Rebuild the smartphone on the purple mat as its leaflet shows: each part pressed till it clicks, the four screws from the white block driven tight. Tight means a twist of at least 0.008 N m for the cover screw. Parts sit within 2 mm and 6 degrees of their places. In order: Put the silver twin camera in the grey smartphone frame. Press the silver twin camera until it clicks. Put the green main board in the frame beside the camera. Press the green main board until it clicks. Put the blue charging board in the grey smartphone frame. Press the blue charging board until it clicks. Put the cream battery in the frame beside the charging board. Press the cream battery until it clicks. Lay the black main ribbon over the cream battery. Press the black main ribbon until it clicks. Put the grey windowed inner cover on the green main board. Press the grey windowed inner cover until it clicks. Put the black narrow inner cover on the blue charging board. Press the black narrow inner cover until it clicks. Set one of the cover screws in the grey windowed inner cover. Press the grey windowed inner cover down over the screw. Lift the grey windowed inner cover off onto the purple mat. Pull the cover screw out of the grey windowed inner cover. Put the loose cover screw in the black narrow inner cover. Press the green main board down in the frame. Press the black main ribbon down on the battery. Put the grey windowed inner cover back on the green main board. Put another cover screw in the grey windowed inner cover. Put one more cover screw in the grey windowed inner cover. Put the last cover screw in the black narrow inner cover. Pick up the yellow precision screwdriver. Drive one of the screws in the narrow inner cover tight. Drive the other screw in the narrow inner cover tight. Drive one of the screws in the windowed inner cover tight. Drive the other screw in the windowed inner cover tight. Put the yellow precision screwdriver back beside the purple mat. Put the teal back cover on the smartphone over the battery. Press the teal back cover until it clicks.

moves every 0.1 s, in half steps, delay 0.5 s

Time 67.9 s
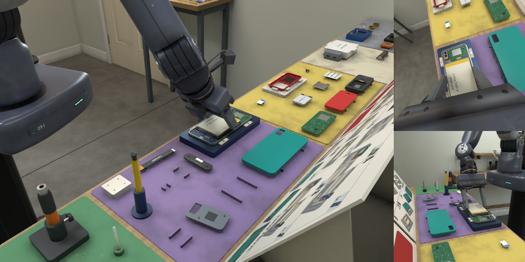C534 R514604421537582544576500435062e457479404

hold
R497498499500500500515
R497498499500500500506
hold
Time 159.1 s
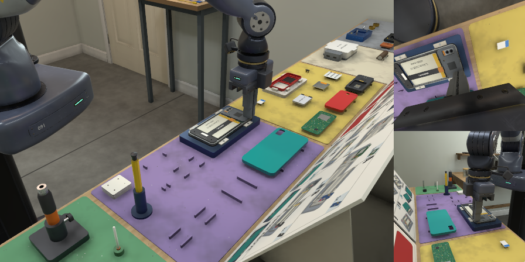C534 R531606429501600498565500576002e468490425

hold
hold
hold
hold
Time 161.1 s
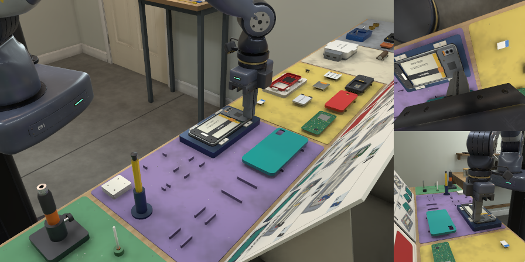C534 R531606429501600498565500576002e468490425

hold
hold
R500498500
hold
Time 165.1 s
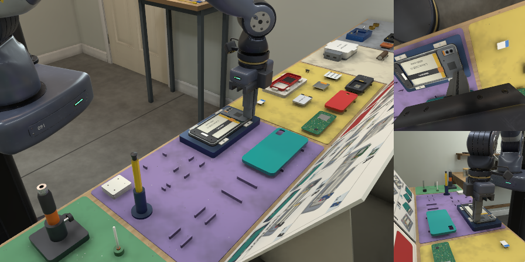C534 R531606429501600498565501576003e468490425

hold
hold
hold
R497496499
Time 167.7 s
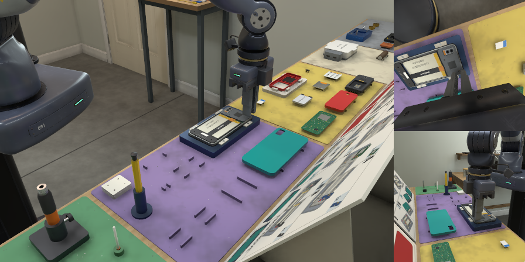C534 R531604430501600498565501576010e467489425

R497504499
hold
hold
hold
R499498498
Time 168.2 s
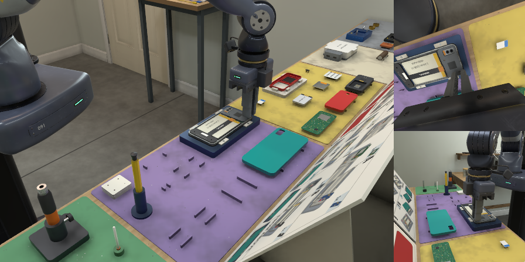C534 R531605429501600498565501576010e468489425

hold
hold
hold
hold
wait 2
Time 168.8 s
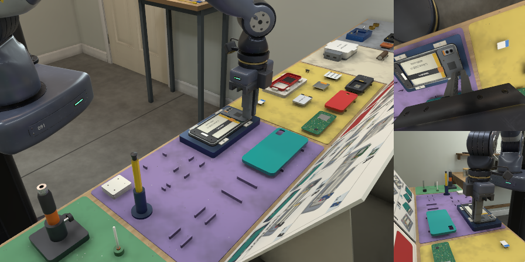C534 R531606429501600498565500576010e468490425

hold
R498498501
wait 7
R496498499
hold
R497498499
hold
hold
hold
R497498499502500499490
hold
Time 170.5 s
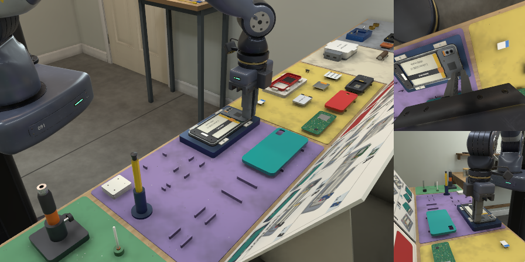C534 R531606429501600498565500576010e468490425

hold
hold
hold
hold
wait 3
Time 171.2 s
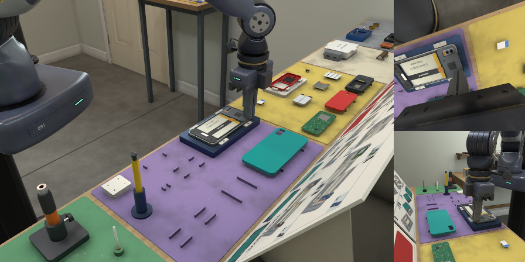C534 R531606429501600499565500576002e468490424

hold
hold
hold
R497496499
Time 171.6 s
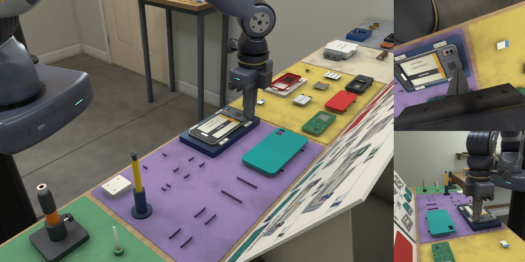C534 R531606429501600499565500576001e468490424

hold
hold
hold
hold
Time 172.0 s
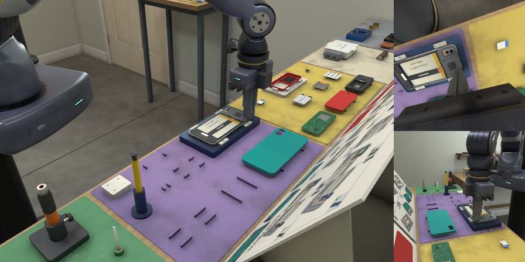C534 R531606429501600499565500576001e468490424

hold
hold
hold
hold
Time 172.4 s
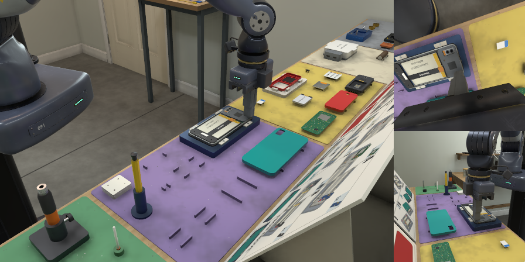C534 R531605429501600499565500576000e468490424

hold
hold
hold
hold
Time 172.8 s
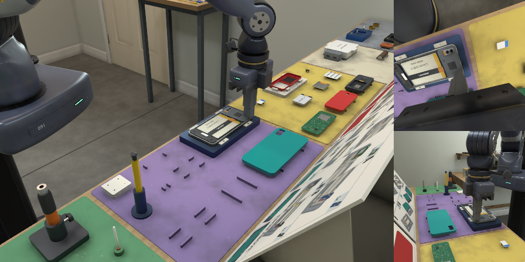C534 R531606429501600499565500576000e468490424

hold
hold
hold
hold
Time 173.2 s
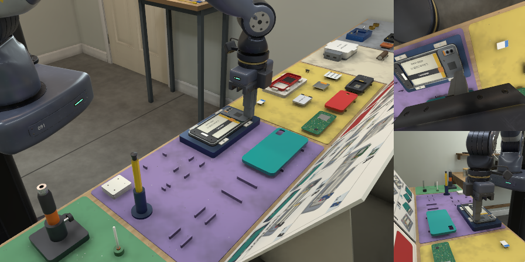C534 R531606429501600499565500576000e468490424

hold
hold
hold
hold
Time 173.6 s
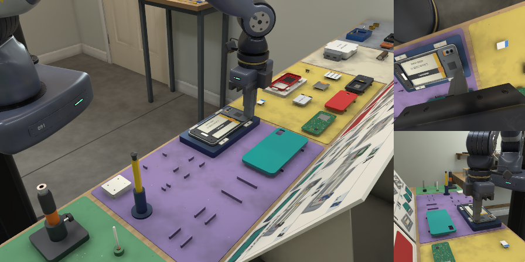C534 R531606429501600499565500576000e468490424

hold
hold
hold
hold
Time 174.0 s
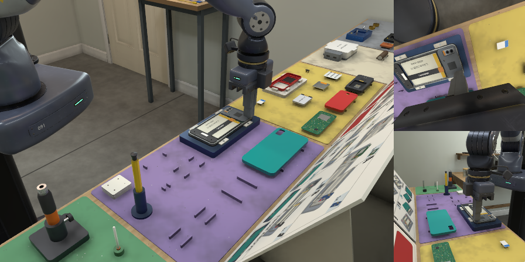C534 R531606429501600499565500576000e468490424

hold
hold
hold
hold
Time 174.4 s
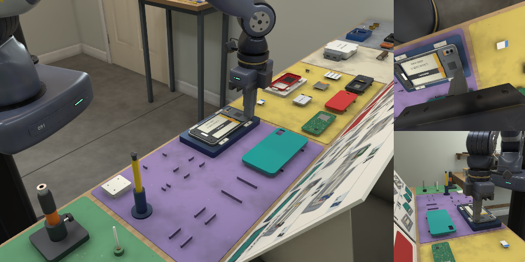C534 R531606429501600499565500576000e468490424

hold
hold
hold
hold
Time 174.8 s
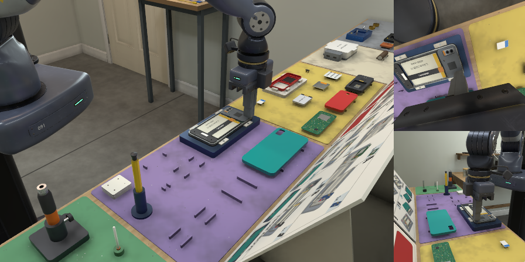C534 R531606429501600499565500576000e468490424

hold
hold
hold
hold
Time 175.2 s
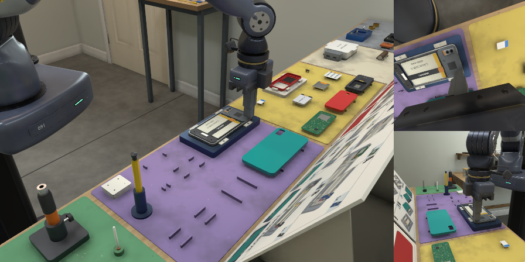C534 R531606429501600499565500576000e468490424

hold
hold
hold
hold
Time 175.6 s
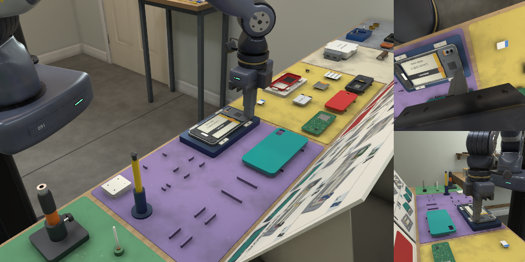C534 R531606429501600499565500576000e468490424

hold
hold
hold
hold
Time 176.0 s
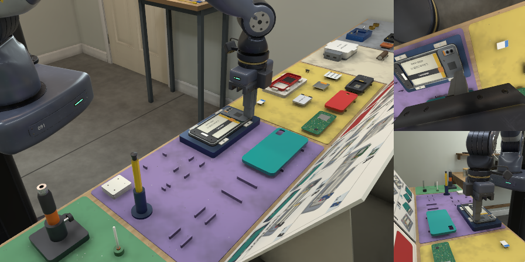C534 R531606429501600499565500576000e468490424

hold
hold
R497496499500500500514
R497496499499500498511
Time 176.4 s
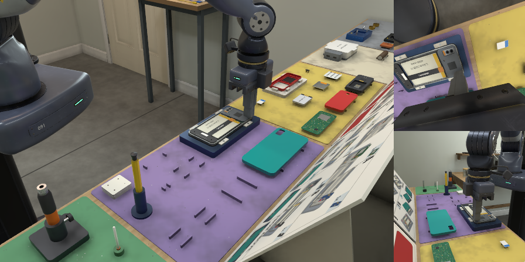C534 R531606429501600499565500576000e468490424

R499494498
R501494496
hold
R499498498
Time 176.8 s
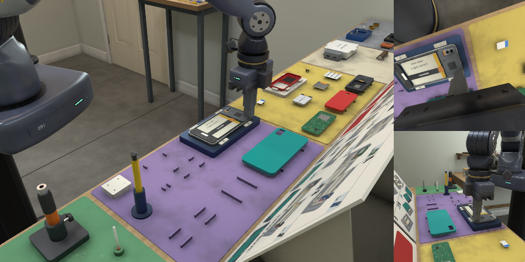C534 R531606429501600499565500576000e468490424

hold
hold
hold
hold
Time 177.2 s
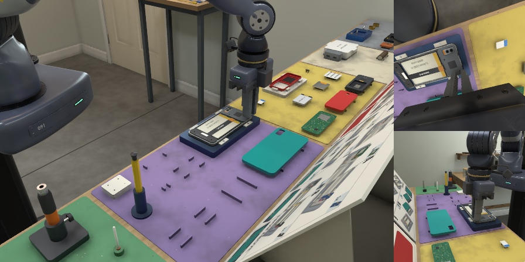C534 R531605429502600499565500576011e467489424

hold
hold
hold
hold
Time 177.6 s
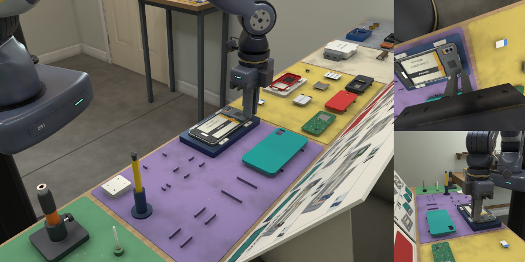C534 R531605429502600499565500576011e468489424

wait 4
R496496499
R492496501501500502496
R484496503
R477496508
R473496509
R475498508501500502500
R481498506
R485498505
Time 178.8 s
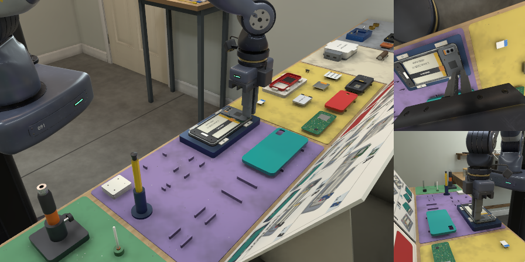C534 R531604429501600499565500576005e467489424

hold
hold
hold
hold
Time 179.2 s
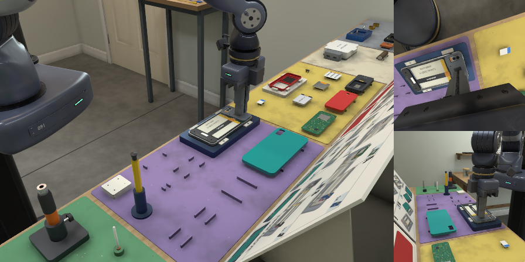C534 R526604431500600499565501576004e465486425

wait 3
R497500499
R497502499502500499500
R497504499
R497504499
hold
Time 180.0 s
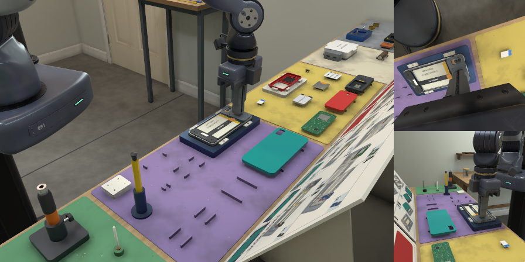C534 R524604432500600499565501576004e465486426

R498502501
hold
hold
hold
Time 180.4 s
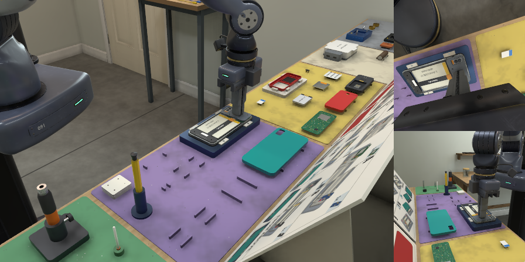C534 R524605432500600500565500576004e465486425

hold
hold
hold
hold
R497500499
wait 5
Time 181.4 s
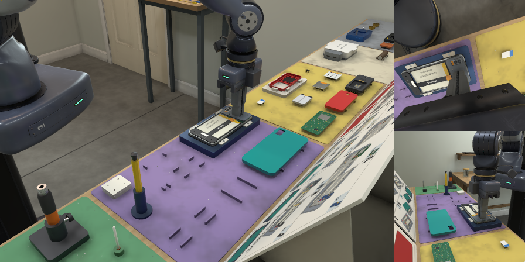C534 R524606432500600500565500576004e465486426

hold
hold
R497500499
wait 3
R497498499500502500500
R497498499500506500500
R497500497500506500500
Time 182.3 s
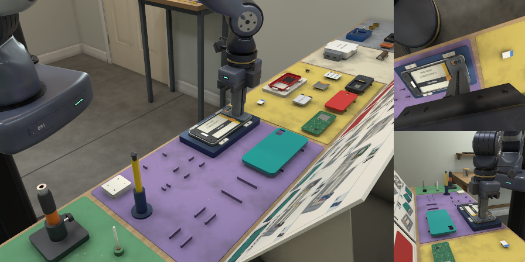C534 R524606432500600500565500576004e465487426

R497500497500506500500
hold
hold
hold
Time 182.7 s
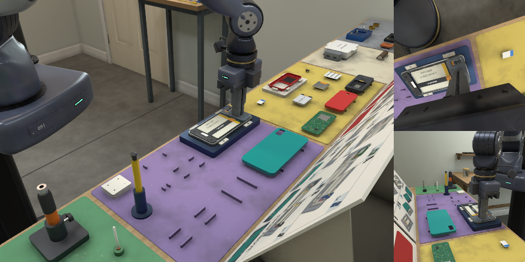C534 R524606432500600500566500575004e465487426

hold
hold
hold
hold
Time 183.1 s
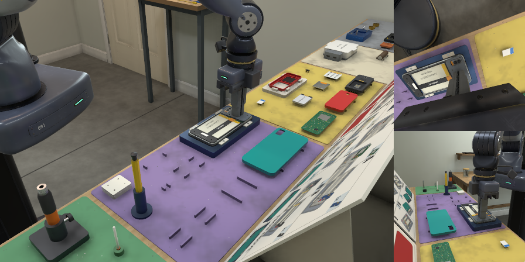C534 R524606431500600500568500573004e465487425

hold
hold
hold
hold
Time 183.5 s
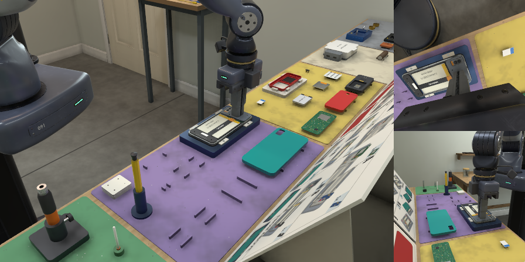C534 R524606431500600500568500573004e465487425

hold
hold
R499496498
R499492498
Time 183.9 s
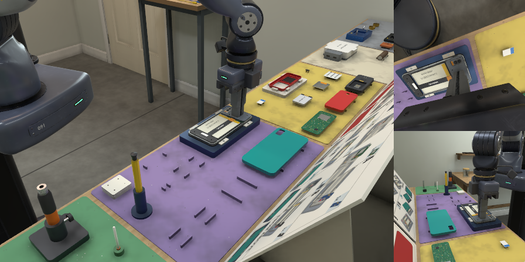C534 R524606431500600500568500573004e465487425

R501490497
R503490497500498500508
R511492494
R520492491499496498500
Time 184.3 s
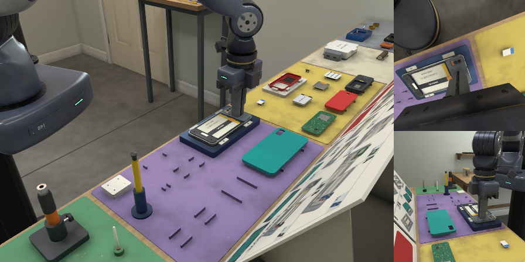C534 R524606431500600500568500573004e465487425

R526496489
R528496489499496498500
R522498491497496499500
R513498494497496499500
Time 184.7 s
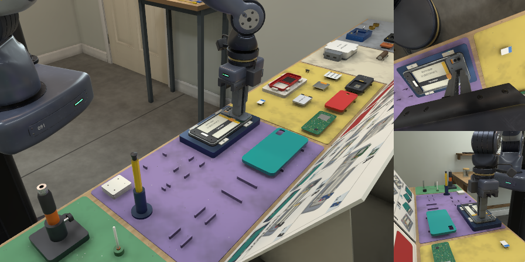C534 R525604431500600500568500574011e465486425

R503498497
hold
R499498498
hold
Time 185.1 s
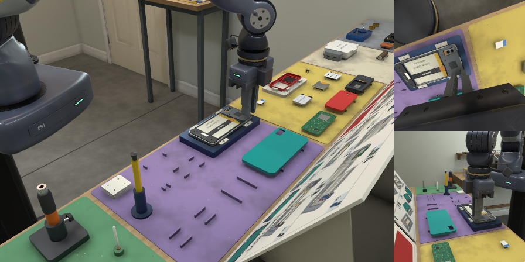C534 R531604429501600499566500575012e467489424

R497498499
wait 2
R496500501499500503505
R495500504494500506500
R496500506489500510500
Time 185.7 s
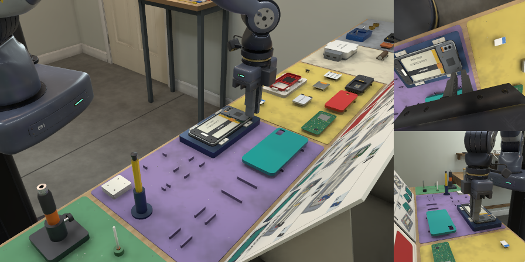C534 R533604428501600498565501576012e468490424

R494502508486500515500
R494502506487502513500
R495500504492502509500
hold
hold
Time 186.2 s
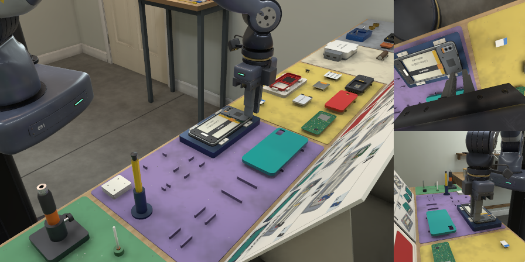C534 R532604429498600495565505576017e468491425

hold
hold
hold
hold
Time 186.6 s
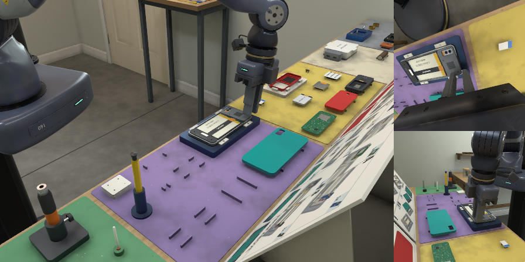C534 R532605430489599488564517575017e471495429

hold
R497500499500498500496
R497502499
R498502501501500497500
R498502501
R497502499501500497500
hold
R497500499502500499500
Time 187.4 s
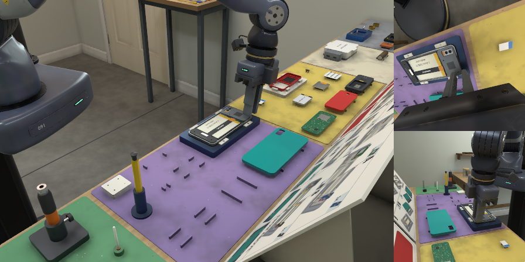C534 R532605430489599487564517575013e471495429

hold
R497498499
hold
hold
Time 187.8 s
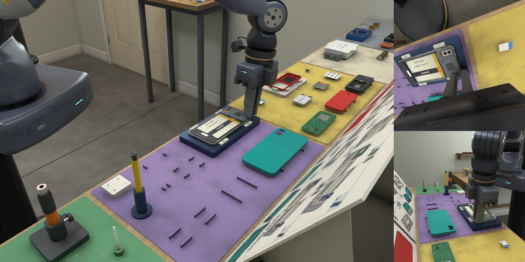C534 R532606431491599488564515575013e471495429

R497498499500500500497
hold
hold
hold
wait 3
